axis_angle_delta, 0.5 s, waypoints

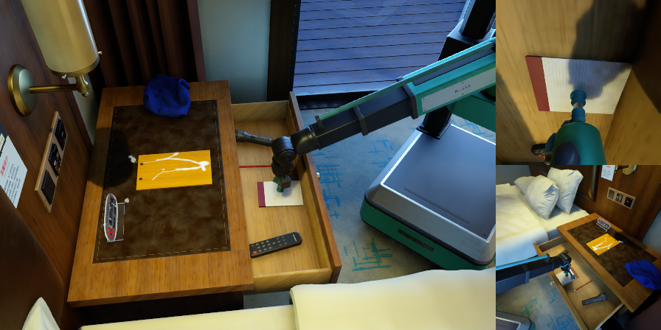R 566 -427 357, 0 0 -100, -85 52 0, 40. Camera 1368 79 1549, -52 -42 -75, -63 78 0

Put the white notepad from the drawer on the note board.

position: 0.0 0.1 -1.6; gripper: 0.0
